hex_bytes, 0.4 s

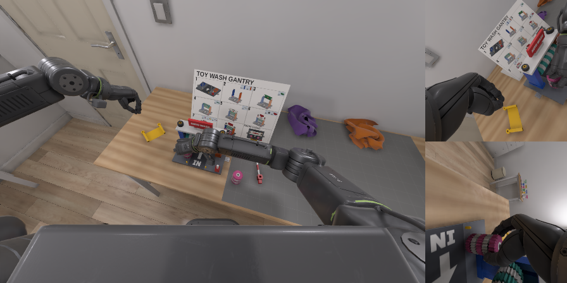R -120 548 319, -12 84 53, -97 1 -24, 33, tips 13 14 105, 19 60 105, 5 60 105, -8 36 47, -18 35 43. L -277 368 376, -1 100 -1, -58 -1 -82, 0, tips 13 -37 103, 21 -43 105, 5 -42 105, -8 -35 51, -18 -34 46. Base. Head 0 56. Camera 622, 0 83 55, 100 0 0

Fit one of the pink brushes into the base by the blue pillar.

8008008008008008008787EC70182F80F89381B80287F820800800800800800800800800800800800800FFF800800800800800800800800800800800800800800800800800800800800
